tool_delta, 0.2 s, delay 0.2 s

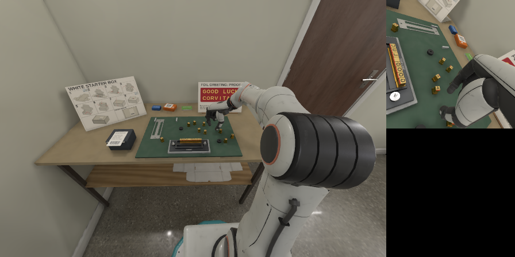R 125 495 619, -1 100 4, -66 -4 75, 18, tips 21 39 177, 23 95 178, 9 62 106, -14 57 93, -31 55 85. Base. Head -3 40. Camera 590, 0 64 77, 100 0 0

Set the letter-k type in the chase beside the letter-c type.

R435480515501503472499t500500500i499500500m500500500r500500499l500500500 B500500500
